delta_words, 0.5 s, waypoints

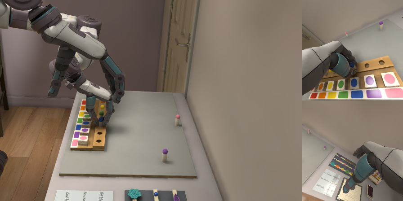R -125 333 704, 0 100 0, 100 0 7, 119, tips 21 -14 152, 30 130 154, 6 130 155. L -147 662 1145, 6 100 -6, -94 3 -33, 7, tips 20 -45 153, 34 -72 155, 9 -71 154. Base. Camera 722, 3 44 90, 100 -8 0

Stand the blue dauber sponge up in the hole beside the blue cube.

R right 0t500500500 L down 1 tipaway 0 open 2t500501500i500499500m500499500 B500500500
